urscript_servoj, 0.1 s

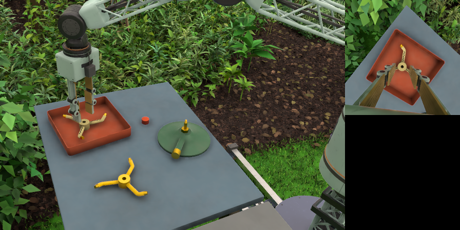R joints -48 69 47 0 64 -149, 749 788 79, 1 0 -100, 28 -96 0, 53. Torso joints 154. Base. Camera -197 1253 833, 58 -56 -59, -66 -75 7
servoj([-0.8318, 1.1968, 0.8161, -0.0034, 1.1242, -2.5963])
rq_move(179)
set_torso([0.154])
set_base([0.000, 0.000, 0.0000])

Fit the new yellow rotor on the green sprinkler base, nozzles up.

servoj([-0.8531, 1.1327, 0.8892, -0.0030, 1.1158, -2.5450])
set_base([0.000, 0.000, -0.0002])
